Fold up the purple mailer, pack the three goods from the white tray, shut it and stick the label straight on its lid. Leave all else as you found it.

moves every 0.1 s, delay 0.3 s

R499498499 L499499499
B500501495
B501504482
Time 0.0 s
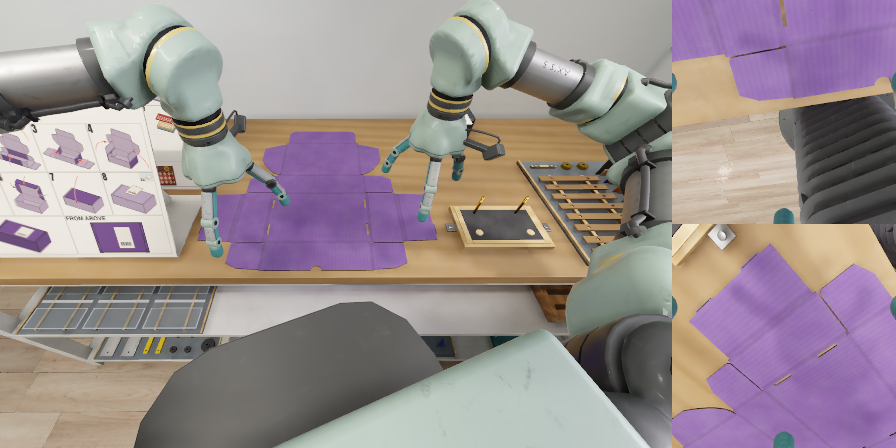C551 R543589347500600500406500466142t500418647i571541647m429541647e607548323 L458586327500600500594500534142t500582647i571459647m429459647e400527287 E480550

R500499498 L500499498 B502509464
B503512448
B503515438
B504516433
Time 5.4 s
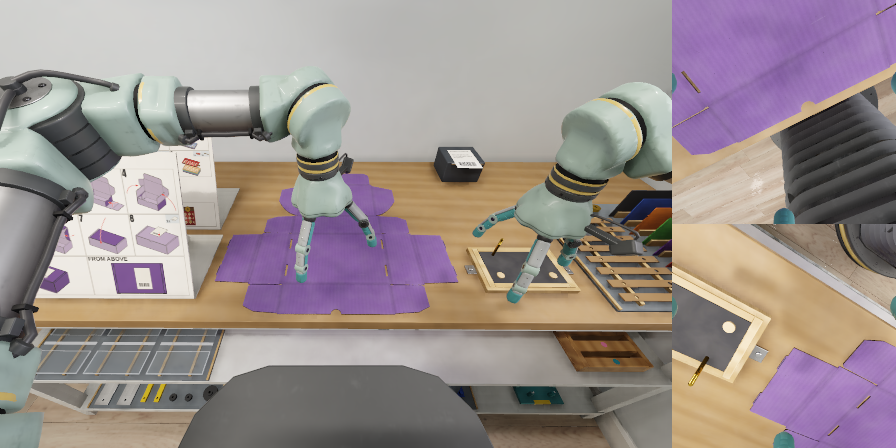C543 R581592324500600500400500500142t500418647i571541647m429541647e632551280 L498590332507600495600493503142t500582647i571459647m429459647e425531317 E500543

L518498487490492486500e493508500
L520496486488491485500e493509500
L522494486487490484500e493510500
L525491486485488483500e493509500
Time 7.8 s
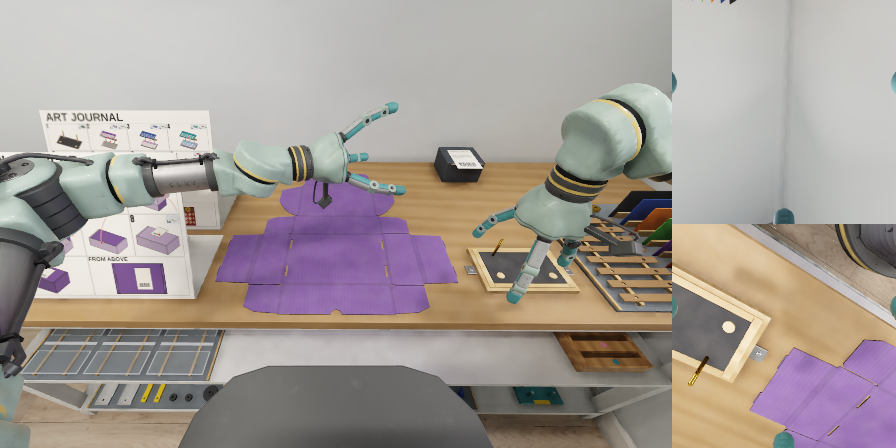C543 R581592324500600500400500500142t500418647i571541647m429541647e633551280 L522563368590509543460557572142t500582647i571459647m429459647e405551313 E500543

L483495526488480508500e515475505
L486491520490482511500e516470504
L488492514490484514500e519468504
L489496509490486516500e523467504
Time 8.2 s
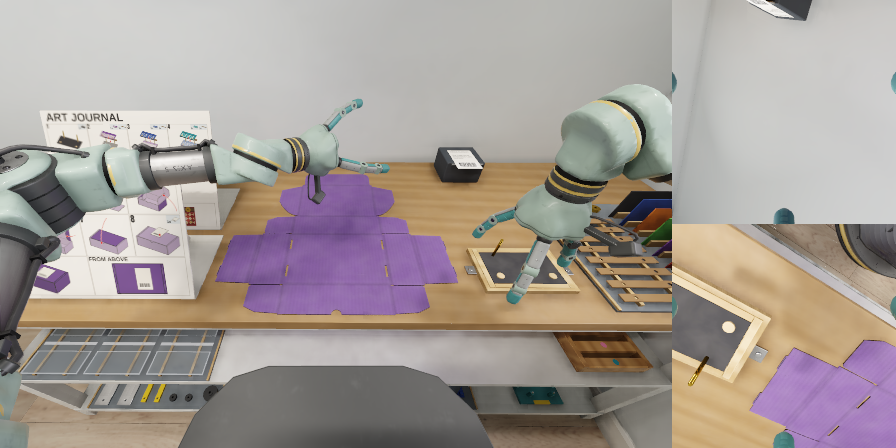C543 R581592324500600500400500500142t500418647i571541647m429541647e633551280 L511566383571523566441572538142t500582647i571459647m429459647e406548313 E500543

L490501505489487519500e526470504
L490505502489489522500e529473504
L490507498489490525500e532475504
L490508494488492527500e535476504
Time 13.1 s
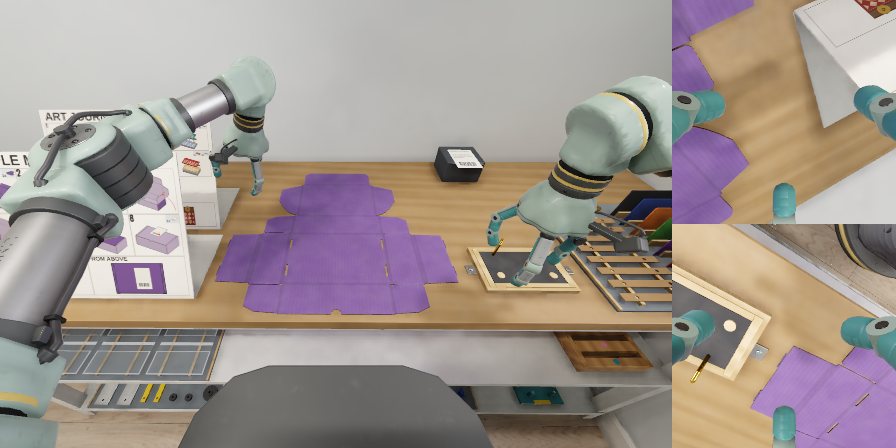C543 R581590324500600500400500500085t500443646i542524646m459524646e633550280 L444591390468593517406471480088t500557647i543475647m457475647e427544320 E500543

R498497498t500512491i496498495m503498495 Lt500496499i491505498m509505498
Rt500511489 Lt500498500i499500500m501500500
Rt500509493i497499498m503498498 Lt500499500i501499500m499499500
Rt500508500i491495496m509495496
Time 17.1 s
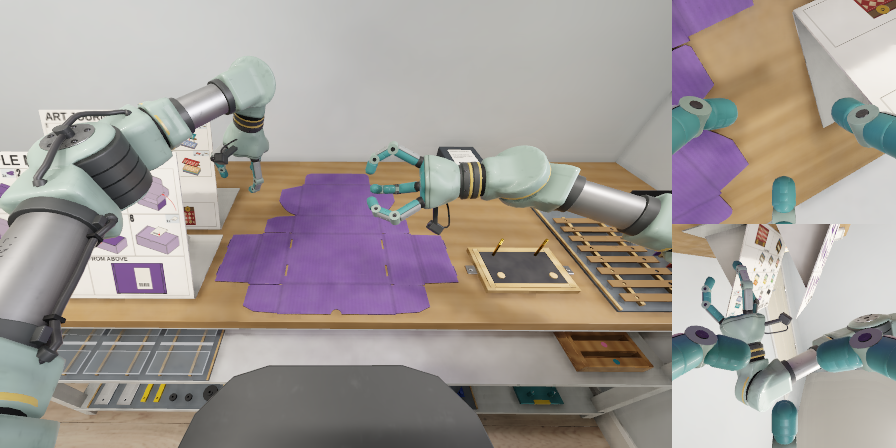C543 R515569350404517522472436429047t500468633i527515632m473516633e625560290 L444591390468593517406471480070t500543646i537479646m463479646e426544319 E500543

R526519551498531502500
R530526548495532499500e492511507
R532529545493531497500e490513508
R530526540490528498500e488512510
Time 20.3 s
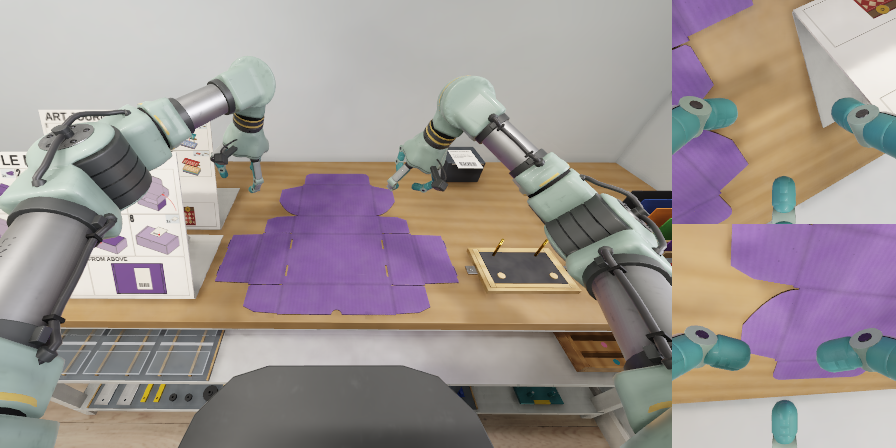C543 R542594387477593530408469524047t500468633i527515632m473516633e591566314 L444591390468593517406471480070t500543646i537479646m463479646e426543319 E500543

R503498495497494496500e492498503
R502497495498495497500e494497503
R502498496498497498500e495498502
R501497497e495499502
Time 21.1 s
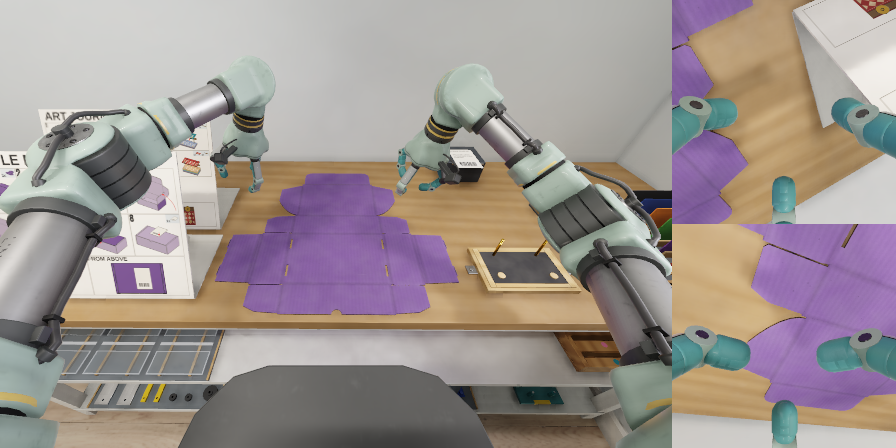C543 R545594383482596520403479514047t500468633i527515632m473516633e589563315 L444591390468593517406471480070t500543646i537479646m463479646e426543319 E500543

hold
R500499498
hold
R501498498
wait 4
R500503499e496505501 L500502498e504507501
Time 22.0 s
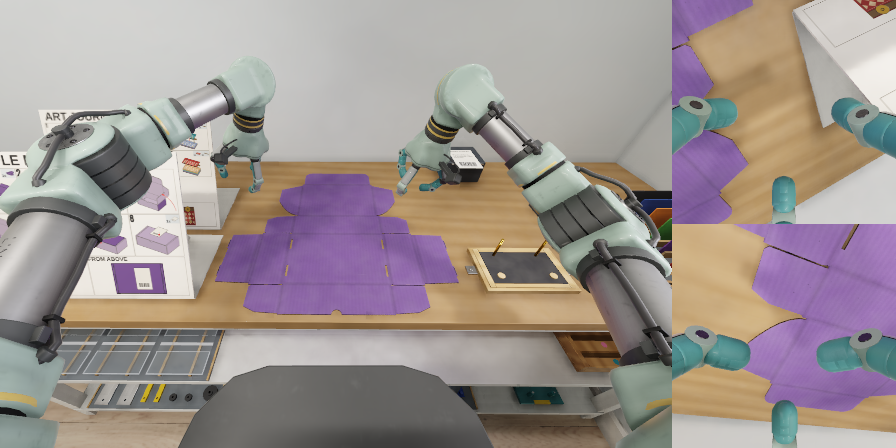C543 R545594383482596520403479514047t500468633i527515632m473516633e589564315 L444591390468593517406471480070t500543646i537479646m463479646e426543319 E500543

R500510499e496512501 L500510498e504514501
R499519498e496520501 L500518498e504521501
R499522498e496523501 L499523498e504525501
R499519498e496521502 L500519498e505523501
R500510499e496514502 L500511498e505516501
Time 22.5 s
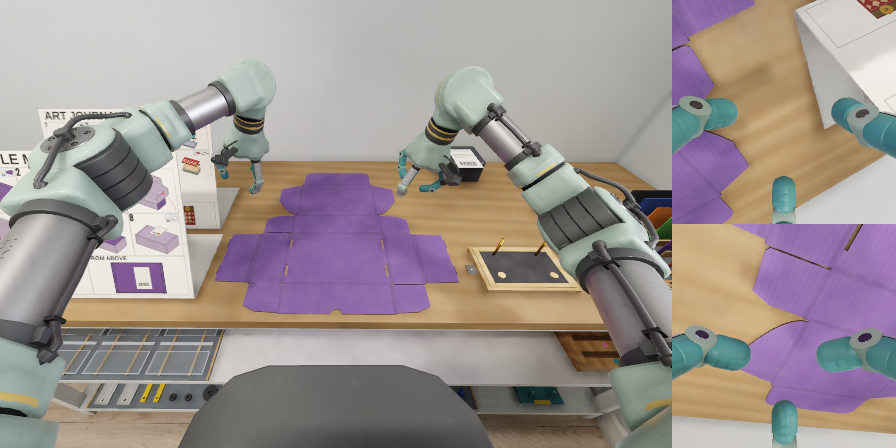C543 R545595384482596520403479514047t500468633i527515632m473516633e589564315 L444592390468593517406471480070t500543646i537479646m463479646e426544319 E500543

hold
hold
hold
hold
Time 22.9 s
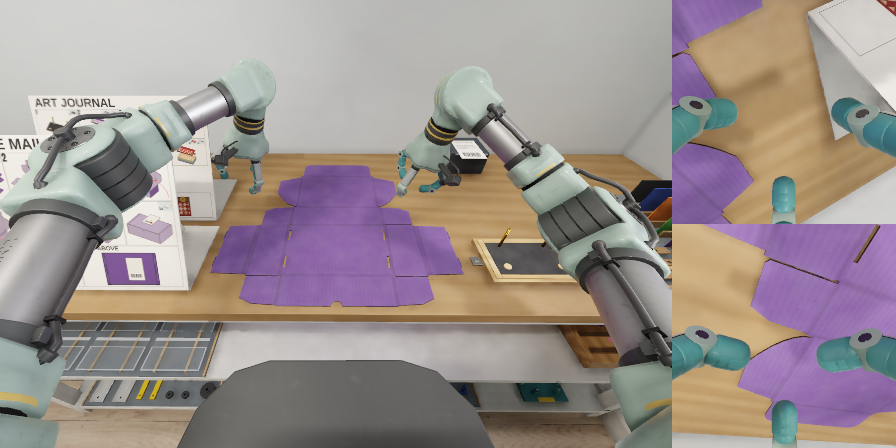C543 R545595383483596520403480514047t500468633i527515632m473516633e589564315 L444591390468593517406471480070t500543646i537479646m463479646e426544319 E500543

hold
R500520495 L499518495
R500540491 L498537492
R501555488 L497550489500501500500
R500552490 L498547490
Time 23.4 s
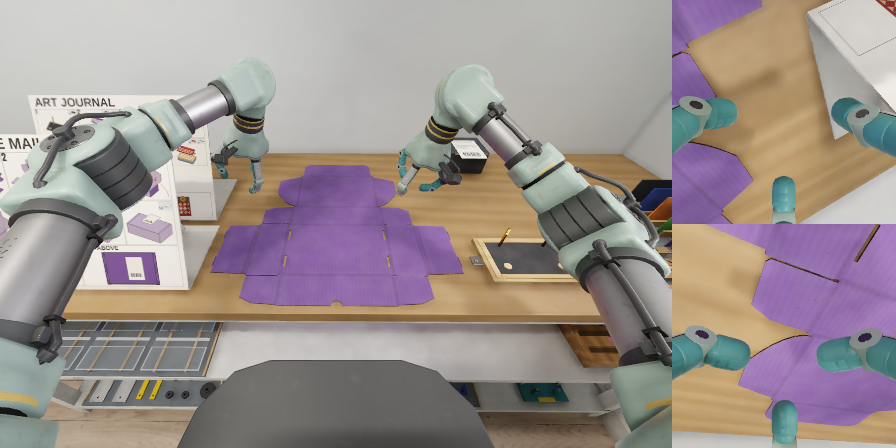C543 R545594383482596520403479514047t500468633i527515632m473516633e589564315 L444591390468593517406471480070t500543646i537479646m463479646e426544319 E500543

R499540491 L500535492
R498526493 L502523494
R498512496 L502511496
R499504498
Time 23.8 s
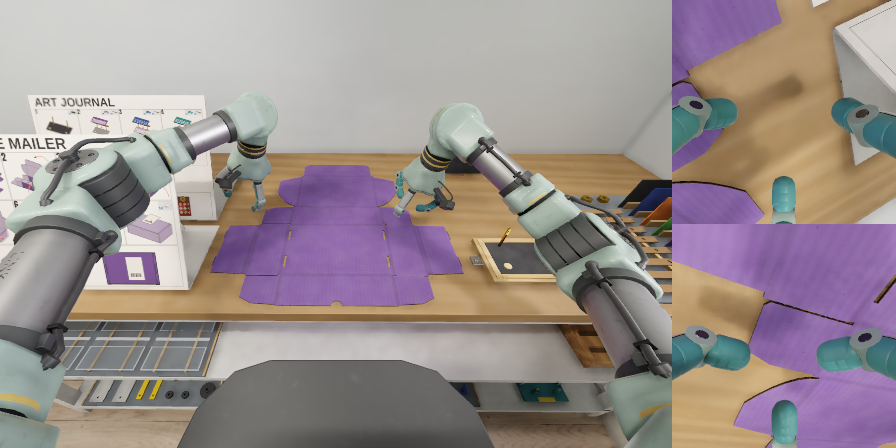C543 R545610381482596520403479514047t500468633i527515632m473516633e592575312 L443606387468593517406471481070t500543646i537479646m463479646e422553319 E500543

hold
R499502499500500500500 Li503498501
L499501499
Li504498501
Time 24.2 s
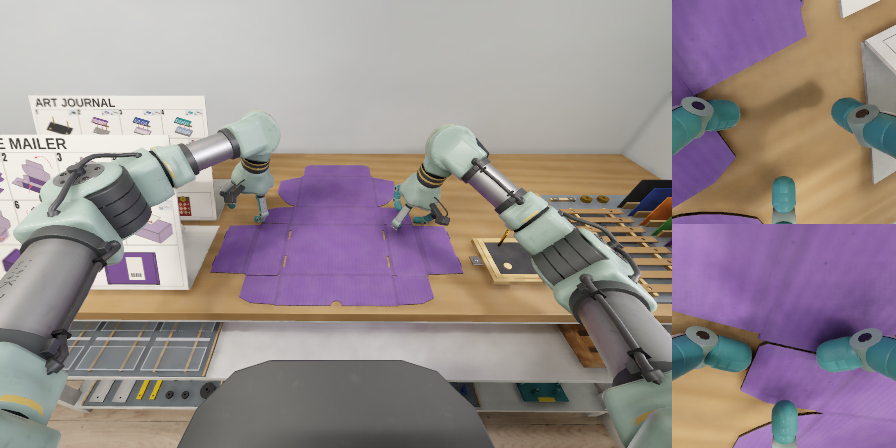C543 R545617380483596521403480514046t500469632i527515632m473516633e592580311 L444612386468593517406471481068t500543646i535480645m463479646e421556319 E500543

Rt500498502 B499500500
Li505497501 B491498500
B477496500
Ri501500501 Li507496502 B462493500
Rt500495503 Li511495503 B451492500
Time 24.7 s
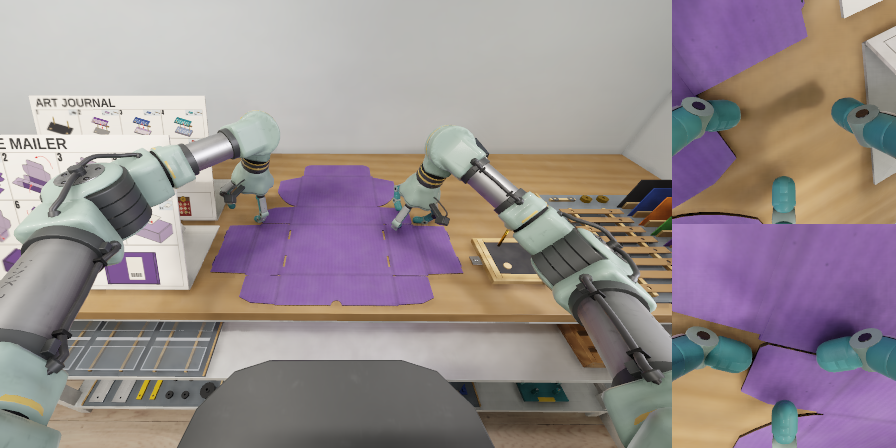C543 R545617380483596521403480514046t500470632i527515632m473516633e593580310 L444612386468593517406472481068t500543646i535480645m463479646e421556318 E500543

Rt500495503 Li513495503 B445490501
Li512495502 B447491501
Rt500497502 B457492501
B471495500
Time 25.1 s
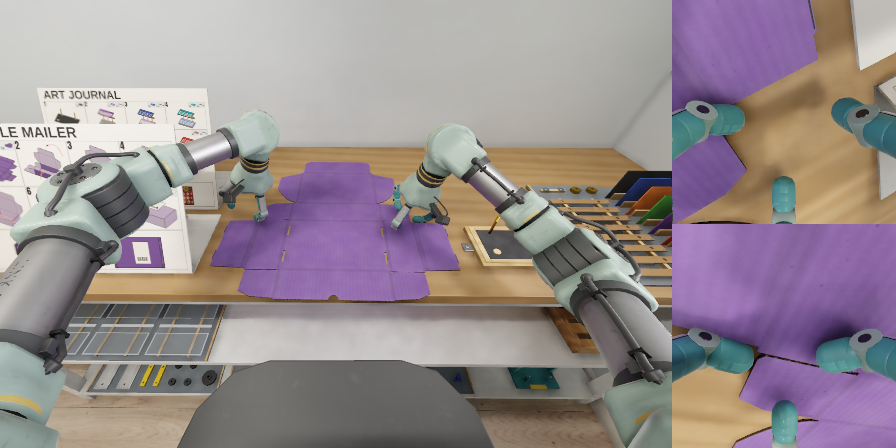C543 R545617379483596521403480513045t500470632i527515632m473516633e593579309 L444612385468593517406472481067t500543646i533480645m463479646e421556317 E500543

B487498500
hold
Li505497501
hold
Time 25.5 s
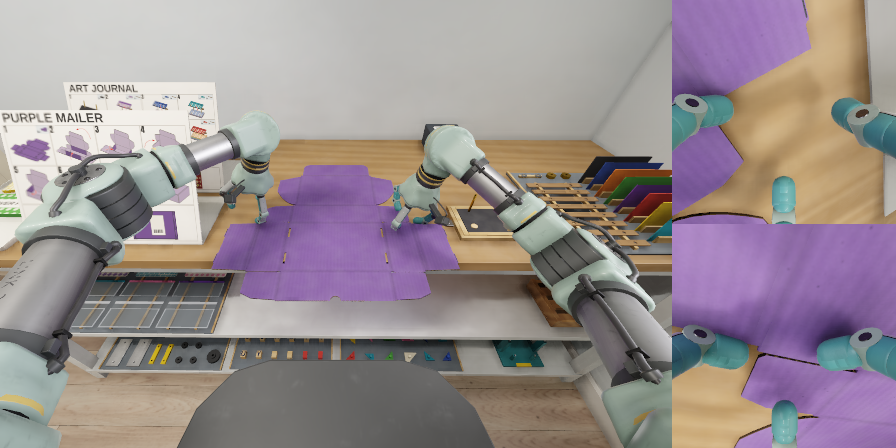C543 R545617381483596521403480513048t500467633i527515633m473516633e592580313 L444611388468593518406471481071t500543646i539478646m463479646e421557321 E500543

Rt500498502 Li500496502
hold
Li499496501
hold
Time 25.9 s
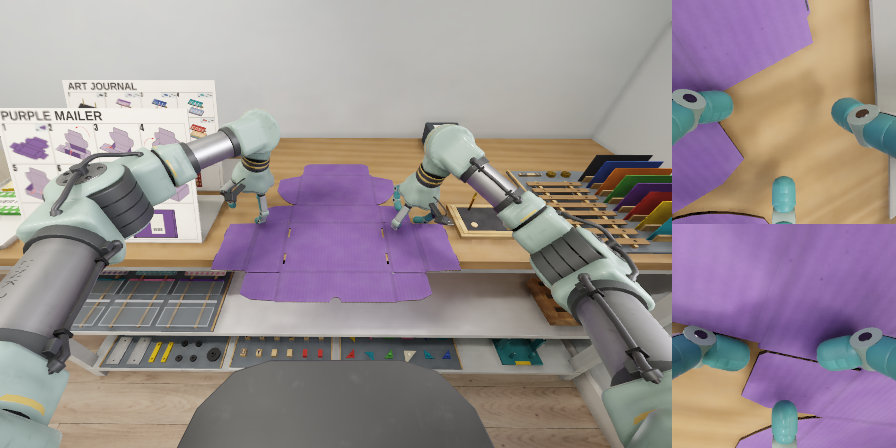C543 R545617380483596521403480514047t500468632i527515633m473516633e592580311 L444612387469594516406472481072t500543646i542479645m463479646e422556319 E500543

Li498496501
Rt500499502 Li498496501
Li497496501
Li496496501
R499498500500500500500 L500499499500500499500t500496496i493500496m503502495
R499494500 L504496499501500493500t500492492i488505487m510506487
R499491501500501501500 L509493498503500486500t500489488i490506488
R500490502501502502500 L513494496504500481500t500492494i498503499m502501499
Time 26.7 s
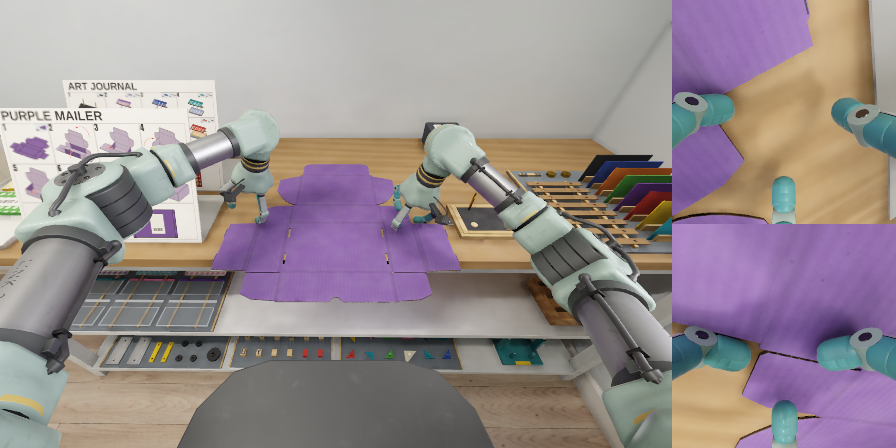C543 R545617380483596521403480514047t500469632i527515633m473516633e592580311 L444612386469594517406472481071t500543646i540479645m463479646e421556319 E500543

R500490504502502503500t500501500 L515498495504500478500t500493497i493505499m507504499
R500493506502502503500t500501499 L515502496504501477500t500503502i499501498m500500498
R500495507501503504500 L515504497503501477500t500502498
R500496507501503504500 L515504497503501477500t500499496i498501496m502501496
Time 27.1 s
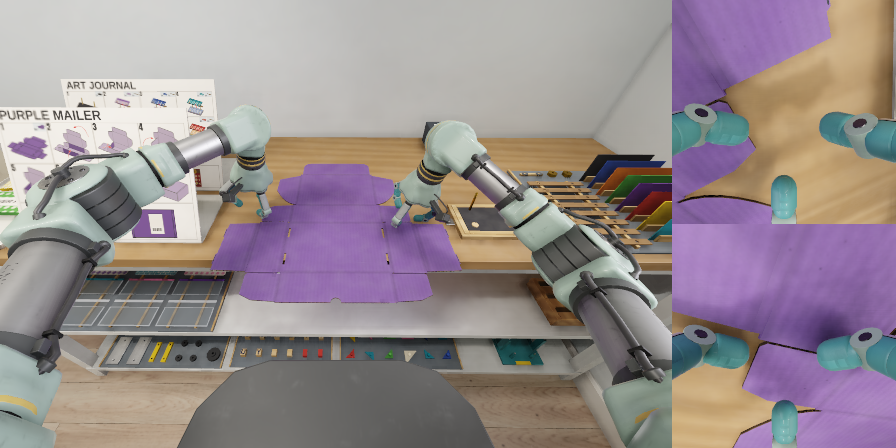C543 R545615380483596521403479515048t500467634i527515633m473516633e592578311 L448611385485597519403489481049t500531635i529483637m471484636e414558316 E500543

R500497507501503504500t500500499 L514505497503500478500t500499498i501499499m499499499
R500503504 L510508497503500485500t500500499
R500509501501501501500 L505511498
R499510499 L503511498500500498500
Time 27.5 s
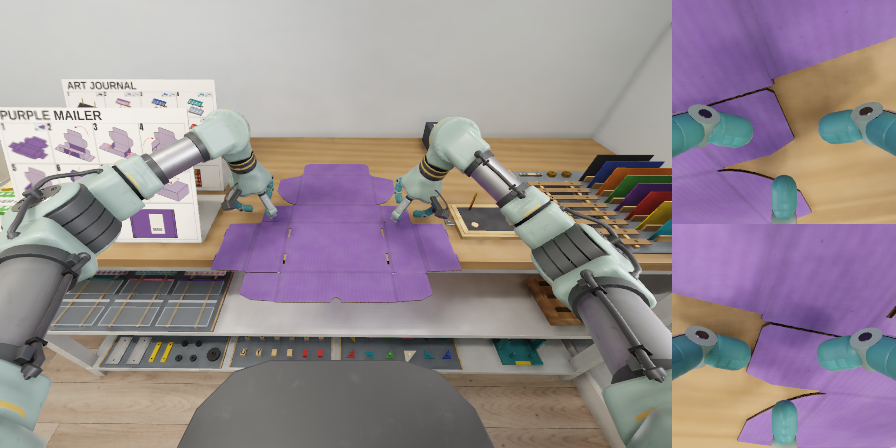C543 R545613383479595523405475517047t500468633i527515633m473516633e592578311 L454612385509597522403514482045t500532634i526485633m474485633e409562313 E500543

R497507499 L504508499
R495503499 L506504499i501500500
R492502499500499501500 L508502498500500499500
R494499498502498507500 L505500498502502492500
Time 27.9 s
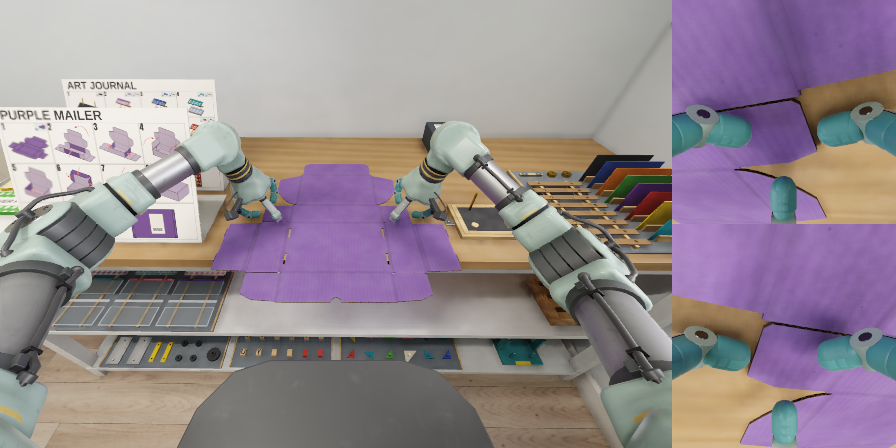C543 R545616384478594524406473519047t500468633i527515633m473516633e592580311 L457616385522594525405527482046t500532633i527485632m473484632e405568311 E500543

R498496498503497515500 L502496498504503485500
R500493497505496521500t500501501 L500494497505504479500
R501493497505496523500 L499494497505505478500
R501493497505496523500 L499494497505505477500t500498500
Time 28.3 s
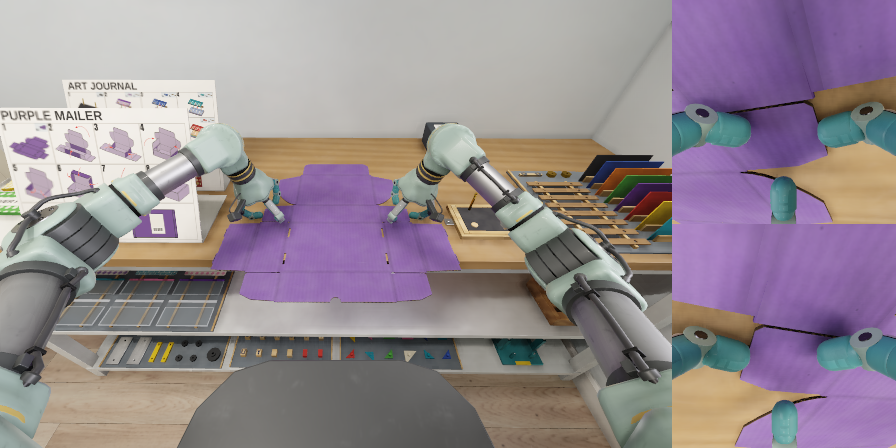C543 R543616385476594525406471518047t500467632i527515633m473516633e591581312 L458616385524594525406529483047t500532632i527485633m473484632e406569312 E500543

R501493498505496522500t500503500 L499494498505505478500
R499492498504497518500 L501492499504503482500t500497500
R497490499503498512500 L504490499503502488500
R493485499502498507500t500503500 L508485499501501493500
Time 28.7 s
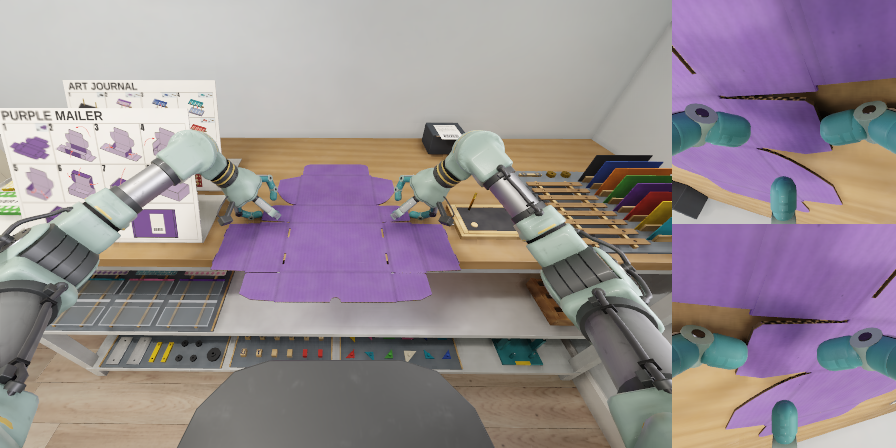C543 R544612384450582529417446510048t500467633i527515633m473516633e598588305 L458612385550582529416554491048t500533633i527485633m473484632e397576305 E500543

R489479498t500504500 L512479498501501496500t500496499
R484475497t500505499 L517476497
R480477498500500501500 L521478497500501499500
R476484499499500499500t500505500 L524485498499500501500t500496500
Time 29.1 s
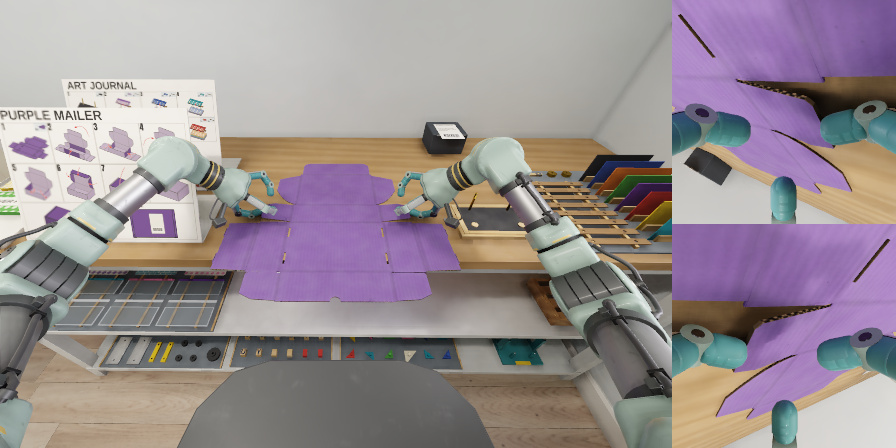C543 R544609384440574530423436507048t500466633i527515633m473516633e600589303 L458609384560574530424564494048t500534633i527485633m473484632e395578302 E500543

R478491500498502495500t500499500 L521491500498499505500t500501500
R473496500498502490500 L527495500498498510500
R467499499497503487500 L533499499497498513500
R464501500497502487500 L538501499497498513500
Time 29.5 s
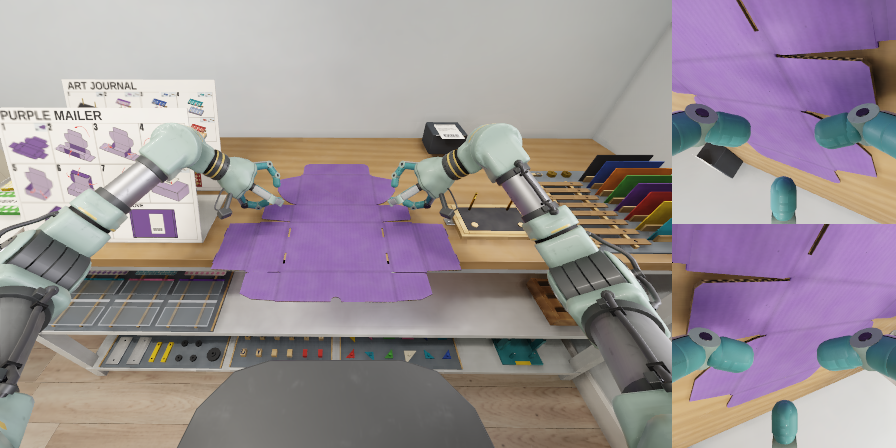C543 R538602384440574530424435506045t500471632i527515633m473516633e598585306 L464602384561574530424565494045t500529632i527485633m473484632e397574305 E500543

R463504500497502490500t500499500e465492517 L537504499498498510500
R465508500 L535508500499498506500
R467514499 L532513499
R472518498 L528519499
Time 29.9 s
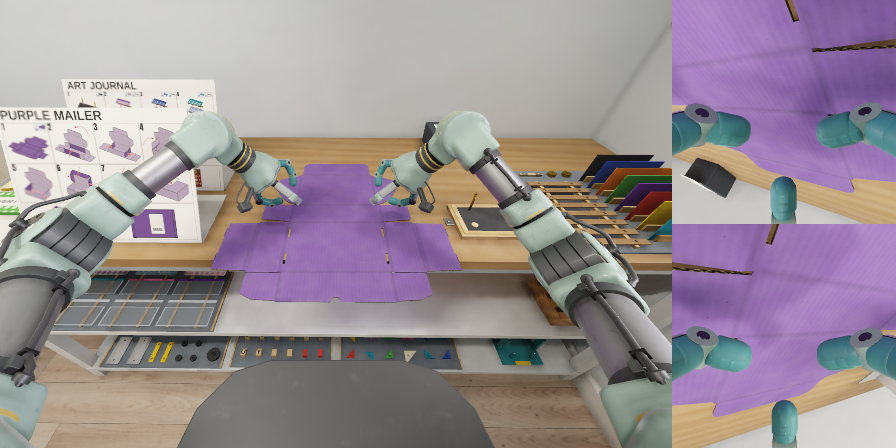C543 R525602384452583528415448511046t500469632i527515633m473516633e587579313 L476602384548583528415552490046t500531632i527485633m473484632e408568313 E500543

R478521498 L522521498
R487516498 L514516498
hold
hold
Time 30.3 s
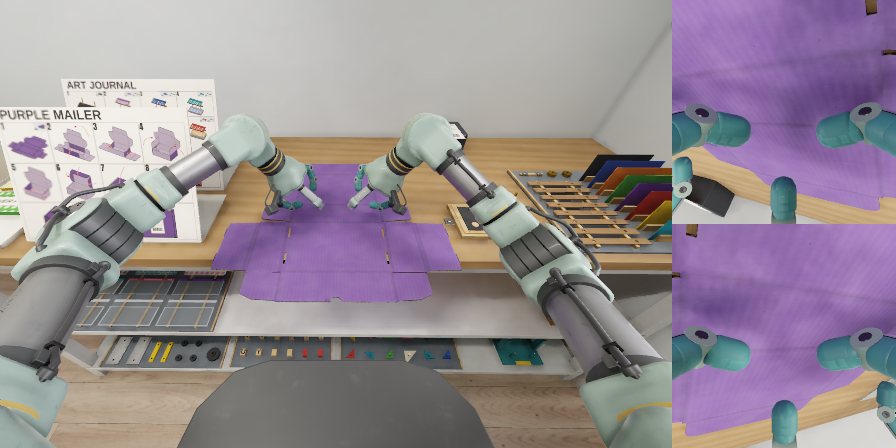C543 R515606384455585528414451512047t500468632i527515633m473516633e581581315 L486607384545585528414549488046t500531632i527485633m473484632e415569315 E500543

hold
L500499499
R501497497 L500498497t500503503i504497505m495498505
R504490483501500499500 L500491484t500507510i508495513m491495513
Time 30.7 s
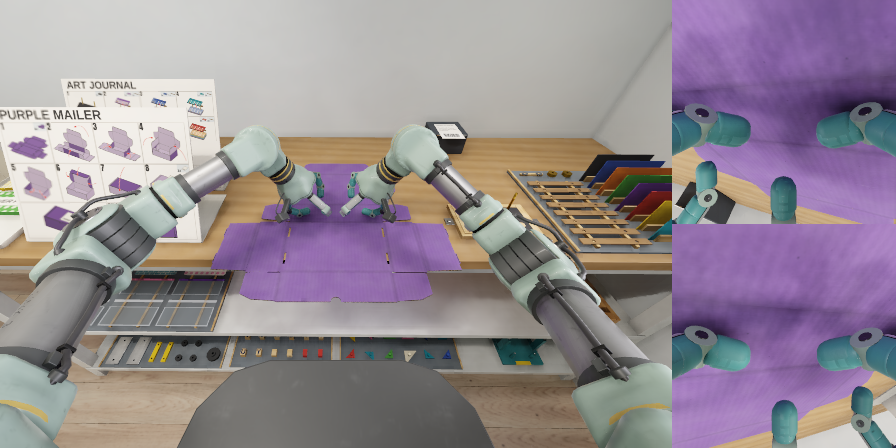C543 R512611384455585528414451512047t500468632i527515633m473516633e578584314 L490611384545585528414549488046t500531632i527485633m473484632e417572315 E500543

R507482466 L500483470499500501500t500518514i515491513m484491513
R509481452504497495500 L499481464495497505500i512493508
R508485447507493491500 L498486468489493510500
R507492447510489485500 L498494477486490514500t500505502
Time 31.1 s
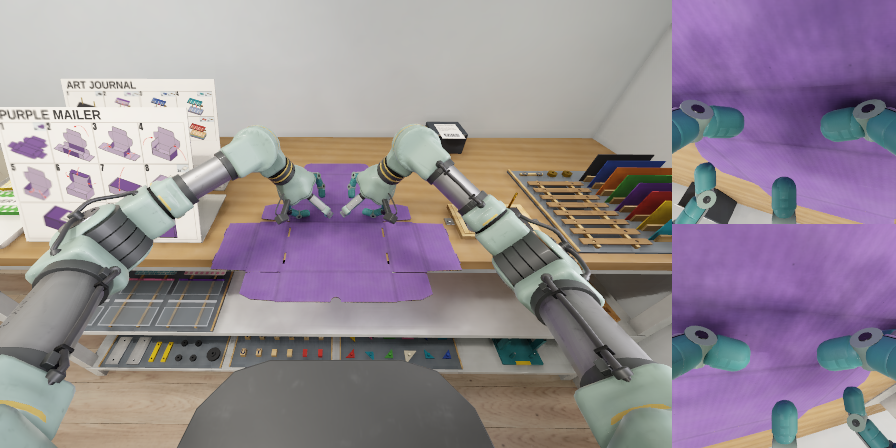C543 R513609381456585528414451512047t500468632i527515633m473516633e580584314 L490610381545585528414549488061t500536639i534480642m466480641e416572315 E500543

R506497448511487482500e516493495 L498499484484489516500t500501499
R505500449512486480500 L498503488485488516500t500501499
R504500449511485480500 L498504489485488517500
R504499448511485479500 L498507489486488517500
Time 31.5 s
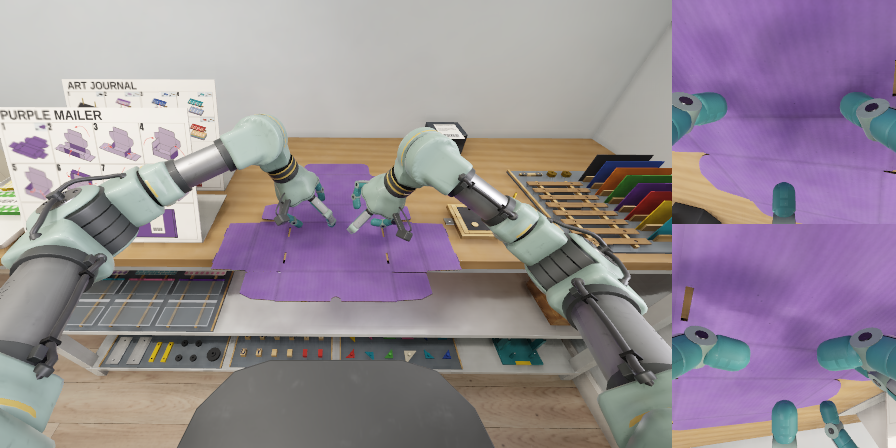C543 R516605363464587533408462500047t500468632i527515633m473516633e591582311 L489606371532592521410537475084t500550648i543475646m456475646e414564316 E500543

R504499448510485479500 L498509490488488517500
R504500448509485478500e495474510 L498512492491491513500
R504501449508485478500 L499512495495494508500
R503506450508486478500 L499513497
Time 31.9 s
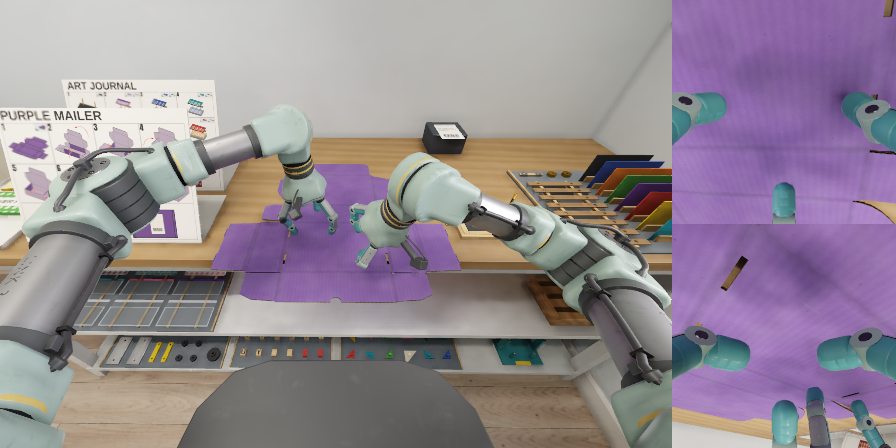C543 R518606345479589541403487479047t500468632i527515633m473516633e595578310 L487609367510599506410512457085t500551646i543475646m456475646e424555320 E500543

R503513455508488479500 L499512498
R502528469507491485500 L499512498
R502538485506495492500e488529500 L500511498
R501532495504498497500e497536496 L500512499
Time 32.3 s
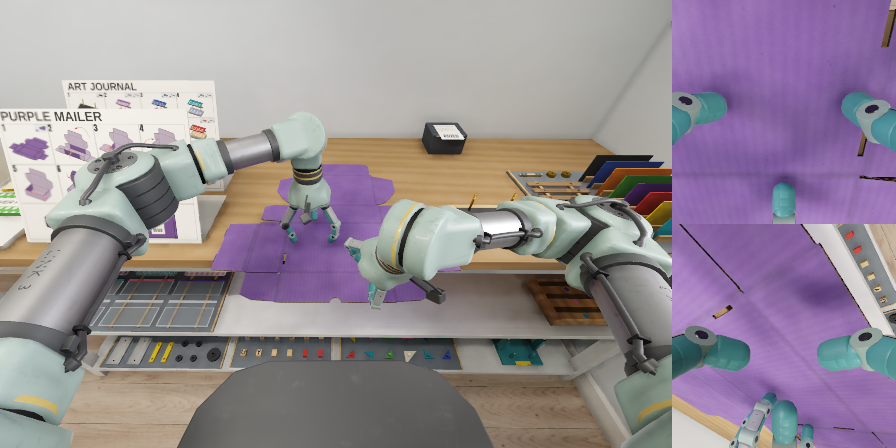C543 R520608328494587549409515462047t500468632i527515633m473516633e591567314 L487614365500600500413500450085t500551646i543475646m456475646e431553321 E500543

R501517499e500523496 L500511499499500501500
Re500508498
L499511498
Lt500499501i501499502
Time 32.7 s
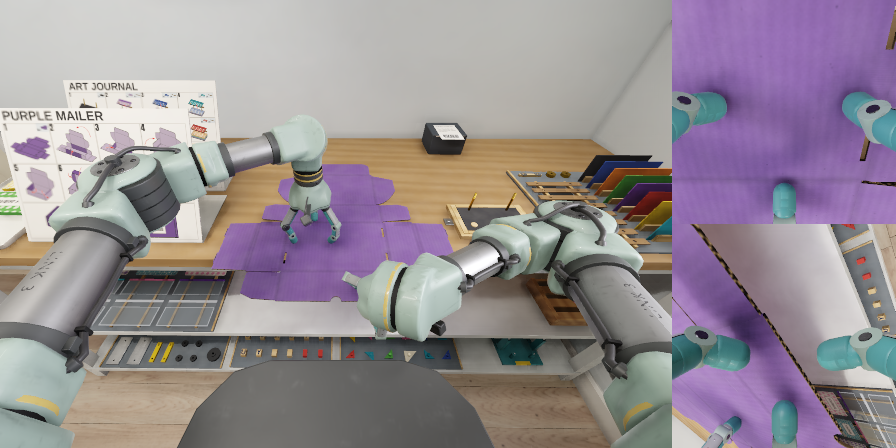C543 R521618323500584555413528458047t500468632i527515633m473516633e585570317 L487614366501600501413501450085t500551646i543475646m456475646e432554322 E500543

Lm500499502
Li501498502
R499499501 Lt500498501
Lt500498500m500498501
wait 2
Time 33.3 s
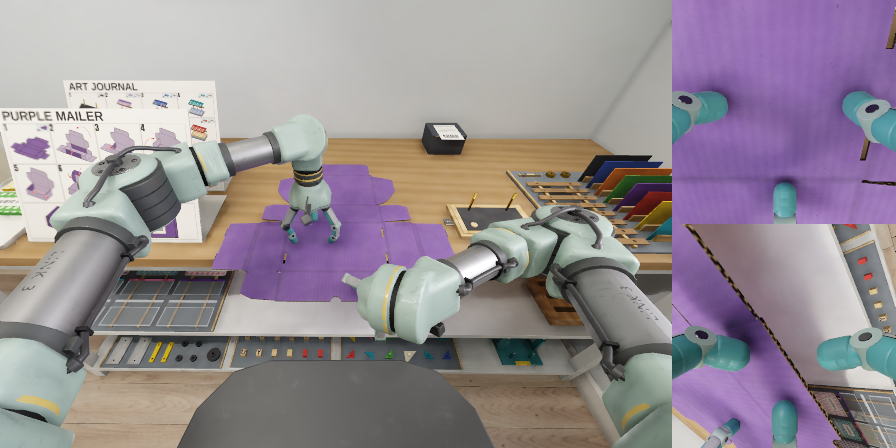C543 R521619323500583555413528458047t500468632i527515633m473516633e585572317 L487614366501600501413501450085t500551647i543476646m456476647e432554322 E500543

R500496512501501500500
R500492523503501500500 Li501497502m500498501
R500482525
R500473517
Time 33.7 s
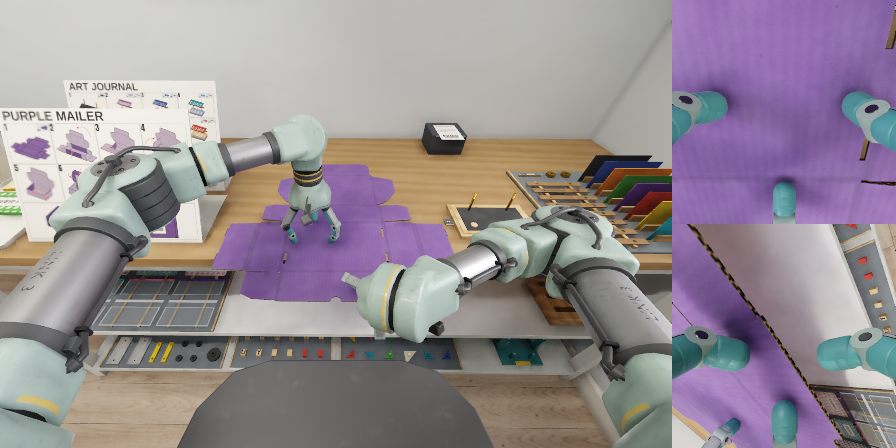C543 R521619324500583555413528458047t500468632i527515633m473516633e585572317 L487614366501600501413501450085t500551647i543475646m456475647e432554322 E500543

R500466514
R500466516499500500500i497499498e506479502 Lt500498500
R500469522497500500500i494497497 Li502497501m500498501
R500474528495500501500i491496496
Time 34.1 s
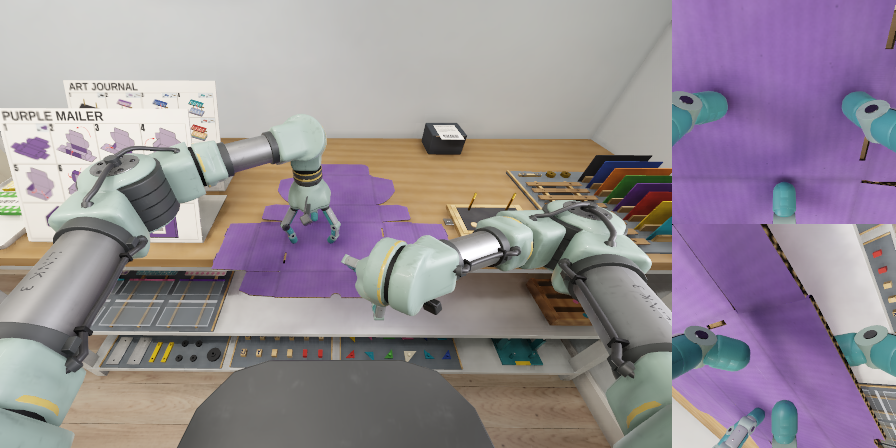C543 R521613331501582557413529460050t500468632i531518635m473516633e587570317 L487614366501600500413501450085t500551647i543475647m456475647e431555322 E500543

R500482534494500501500i489496495
R500489537493500500500i488496495
R500496536492500500500i488496495e495512500 Li503498501
R500500532492500500500i489496496e495515500
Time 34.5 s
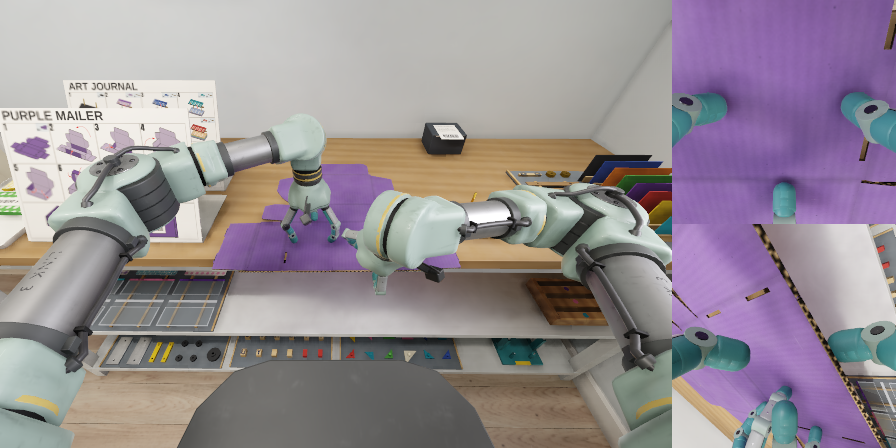C543 R521602340500585553413526458051t500468632i533518634m473516633e589563317 L487614366501600501413501450085t500550647i543474647m456475647e431554322 E500543

R500503526493500500500i489495496 Lt500499500
R500505518494500500500i491495497
R500504510 Li504498501m501498500
Ri495497500
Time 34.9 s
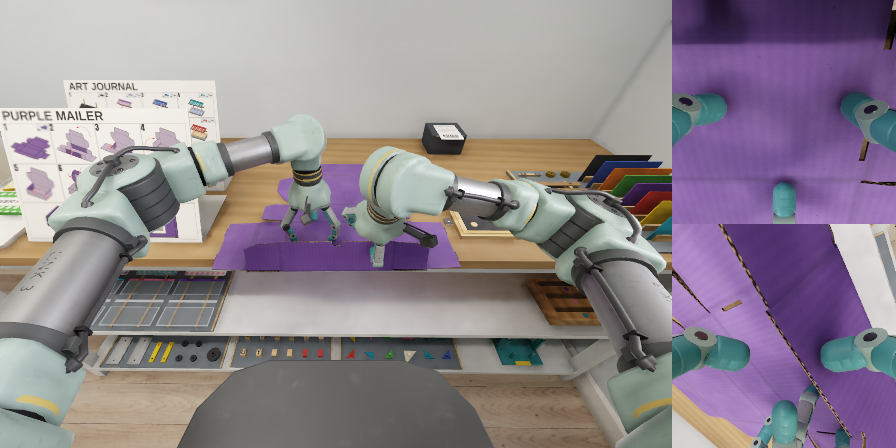C543 R521602351500590544413522455047t500468632i526516631m473516633e588567317 L487614366501600501414501450085t500550647i543474647m456475647e431555322 E500543

Ri497498501 Li504499500
R500500501i499499501 L500512498
Ri501500501
Ri502500501 Lt500501500i504499501
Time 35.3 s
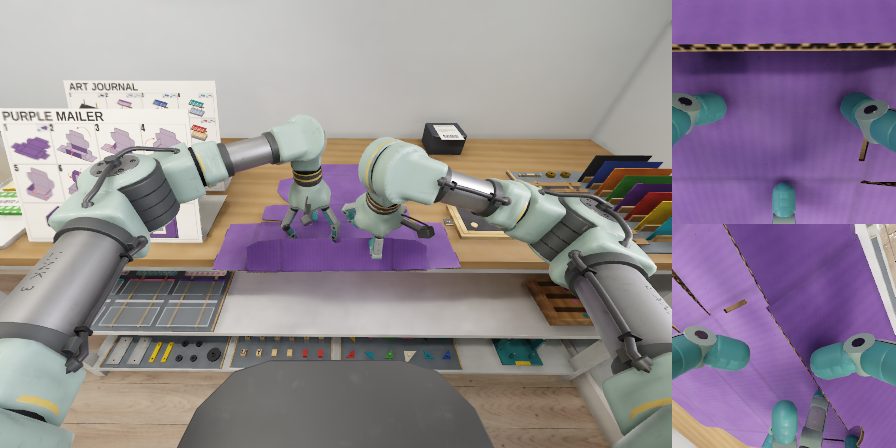C543 R521603353500591541413520454043t500468632i522514630m473516633e587568317 L487614366501600500414501450085t500550647i543474647m456475646e432555322 E500543

Ri502500502 Lt500501500
R500498498i503500502 Lt500500501
R501483486500501501500i504501502 Lt500500501
R504467473499504502500i505501502
R512464464496514508500i504501502 Li505499502
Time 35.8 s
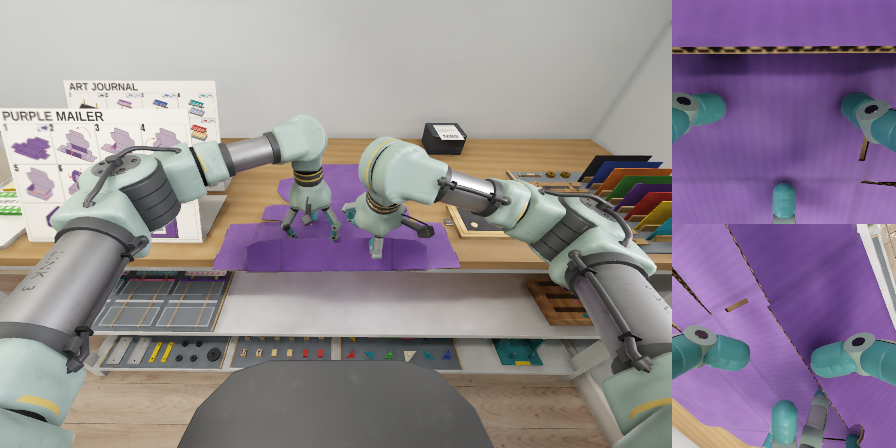C543 R521603354500591541413520455044t500468632i523514631m473516633e587568317 L487614366501600501414501450085t500550646i543474646m456475646e432555322 E500543

R520473462493524513500
R527486464490532517500i500501500e535478483
R530494467489535518500 Lt500500499m501498501
R531498469488536518500
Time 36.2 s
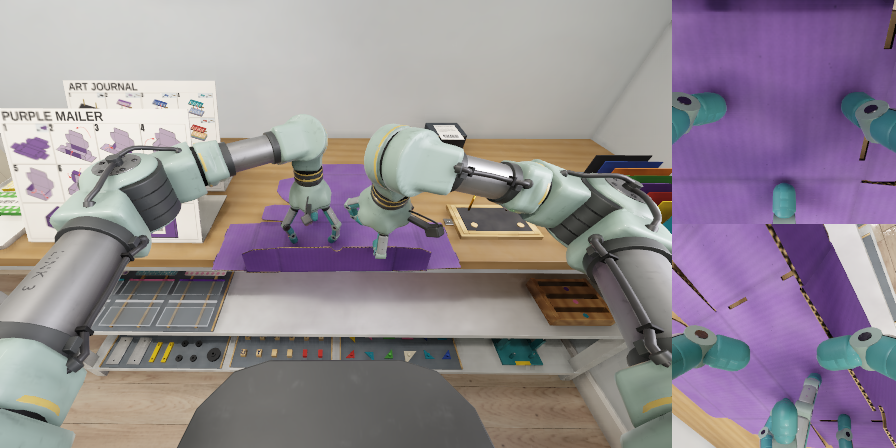C543 R523593344499592539408514463047t500468632i528515633m473516633e593554315 L487614366500600500414500450085t500550647i543475646m456475646e432554322 E500543

R531500470487536517500i500500499
R531503469486536516500
R531509468486534517500
R529524466491524518500 Lt500500501m501497502
